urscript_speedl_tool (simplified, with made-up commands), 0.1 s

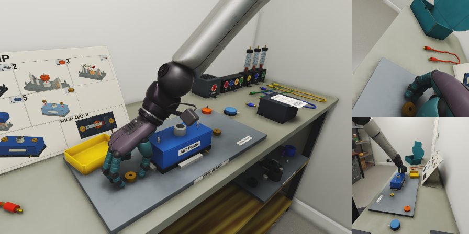R -84 340 375, 0 100 0, -86 0 -52, 35, tips 15 22 124, 24 71 125, 6 72 125, -10 41 63, -22 40 57. Camera 369, 2 45 90, 100 -5 0

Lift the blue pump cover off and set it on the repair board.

speedl(in_tool([-0.003, 0.000, -0.040, 0.00, 0.00, 0.00]), a=5)
rq_move(157)
set_thumb([-0.001, -0.010, 0.000])
set_index([0.000, 0.000, 0.000])
set_middle([0.000, 0.000, 0.000])
set_ring([0.000, 0.000, 0.000])
set_little([0.000, 0.000, 0.000])
